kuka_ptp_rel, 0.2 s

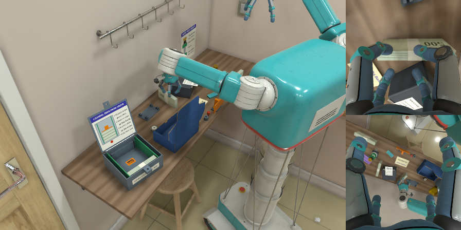R joints 125 31 -54 81 127 -115 4, 290 -10 534, 0 0 -100, 0 100 0, 126, tips 0 -73 123, 72 0 123, 0 72 123, -72 0 123. L joints 89 44 -106 70 -72 64 88, 555 257 85, -1 0 -100, 63 78 0, 47, tips 0 30 123, 31 0 123, 0 -31 123, -31 0 123. Torso joints 526. Base. Camera -472 944 1011, 62 -42 -66, -57 -82 0

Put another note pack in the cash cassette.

R: PTP_REL {A1 0.02, A2 -0.04, A3 -0.01, A4 -0.05, A5 -0.01, A6 0.00, A7 -0.01}
L: PTP_REL {A1 -0.16, A2 -0.10, A3 0.02, A4 -0.34, A5 0.03, A6 -0.02, A7 -0.25}
L: GRIP(47.5)
